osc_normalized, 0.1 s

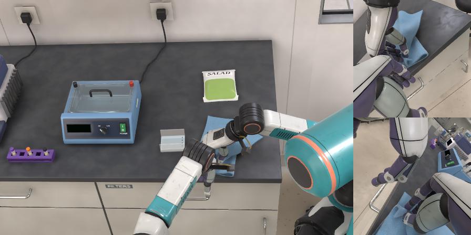R 547 -35 33, 3 3 -100, 74 67 5, 0, tips 15 37 123, 21 53 120, 3 51 125, -12 48 119, -28 50 106. L 476 50 56, -16 18 -97, -65 72 24, 50, tips 15 -15 122, 21 -80 123, 4 -81 123, -12 -81 120, -28 -83 106. Camera -269 671 1392, 56 -40 -73, -65 -75 -9

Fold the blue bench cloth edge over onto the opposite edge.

[0.001, 0.002, 0.000, 0.000, 0.000, 0.000, 1.00, 0.000, 0.000, 0.000, 0.000, 0.000, 0.000, 0.000, 0.000, 0.000, 0.000, 0.000, 0.000, 0.000, 0.000, 0.000, -0.006, 0.000, 0.003, 0.000, 0.000, 0.000, -0.08, 0.000, 0.000, 0.000, 0.000, 0.000, 0.000, 0.000, 0.000, 0.000, 0.000, 0.000, 0.000, 0.000, 0.000, 0.000]
